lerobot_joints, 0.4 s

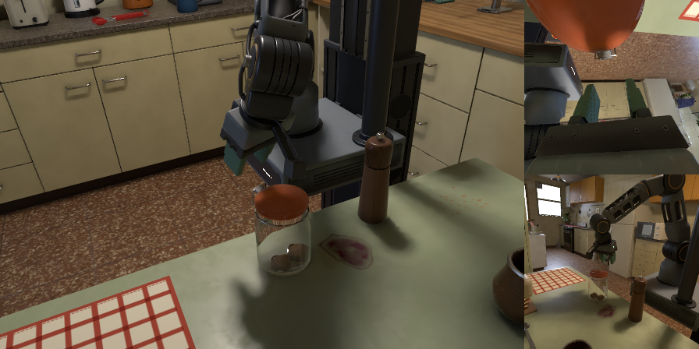R joints -61 16 114 -21 71 -36, 280 270 175, 14 -44 -89, 95 30 0, 43. Torso joints 432. Camera 482 827 506, -32 -79 -53, -91 41 -6
{"j1.pos": -61.2, "j2.pos": 15.8, "j3.pos": 113.7, "j4.pos": -20.5, "j5.pos": 71.5, "j6.pos": -36.2, "grip.pos": 46, "t1.pos": 432.5}

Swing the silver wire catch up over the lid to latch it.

{"j1.pos": -53.7, "j2.pos": 3.6, "j3.pos": 119.0, "j4.pos": -9.7, "j5.pos": 63.9, "j6.pos": -49.2, "grip.pos": 46, "t1.pos": 432.4}
